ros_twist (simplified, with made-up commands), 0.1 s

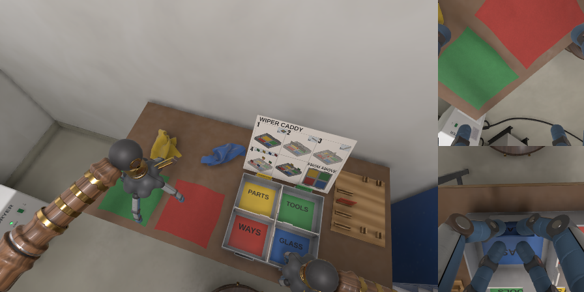R 403 -35 107, 3 -1 -100, 72 70 2, 28, tips 0 -24 179, 24 0 179, 0 24 179, -24 0 179. L 486 537 278, 0 0 -100, 2 -100 0, 195, tips 0 110 179, 110 0 179, 0 -110 179, -110 0 179. Base. Camera 315 229 1090, 45 15 -88, 32 -95 0

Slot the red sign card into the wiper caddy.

right_twist: {linear: {x: 0.111, y: -0.059, z: 0.077}, angular: {x: 0.00, y: 0.00, z: 0.00}}
right_gripper: {position: 0.028}
right_thumb: {thumb_x: 0.000, thumb_y: 0.000, thumb_z: 0.000}
right_index: {index_x: 0.000, index_y: 0.000, index_z: 0.000}
right_middle: {middle_x: 0.000, middle_y: 0.000, middle_z: 0.000}
right_ring: {ring_x: 0.000, ring_y: 0.000, ring_z: 0.000}
left_twist: {linear: {x: 0.000, y: 0.000, z: 0.000}, angular: {x: 0.00, y: 0.00, z: 0.00}}
left_gripper: {position: 0.195}
left_thumb: {thumb_x: 0.000, thumb_y: 0.000, thumb_z: 0.000}
left_index: {index_x: 0.000, index_y: 0.000, index_z: 0.000}
left_middle: {middle_x: 0.000, middle_y: 0.000, middle_z: 0.000}
left_ring: {ring_x: 0.000, ring_y: 0.000, ring_z: 0.000}
cmd_vel: {linear: {x: 0.000, y: 0.000}, angular: {z: 0.00}}
